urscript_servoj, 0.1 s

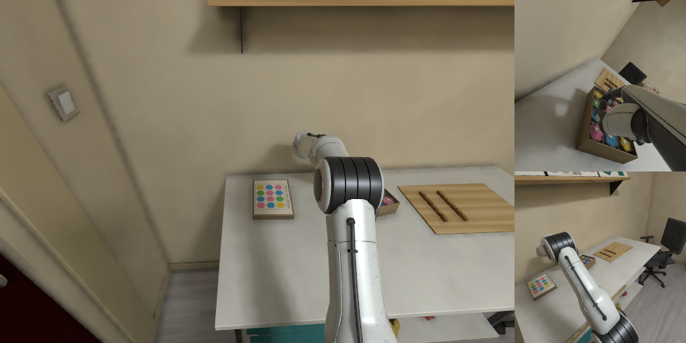R joints 4 44 72 -76 83 83, 739 -232 63, 0 -20 -98, 1 -98 20, 0, tips 47 111 135, 41 156 172, 8 57 91, -14 53 84, -31 53 77. Torso joints 418. Base. Camera 29 152 699, 80 -4 -60, -5 -100 0
servoj([0.0775, 0.7599, 1.2615, -1.3295, 1.4467, 1.4498])
rq_move(255)
set_thumb([0.047, 0.111, 0.135])
set_index([0.041, 0.156, 0.172])
set_middle([0.008, 0.057, 0.091])
set_ring([-0.014, 0.053, 0.084])
set_little([-0.031, 0.053, 0.077])
set_torso([0.418])
set_base([0.000, 0.000, 0.0000])

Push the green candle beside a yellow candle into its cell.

servoj([0.0774, 0.7637, 1.2625, -1.3293, 1.4440, 1.4544])
set_base([0.000, 0.000, 0.0001])
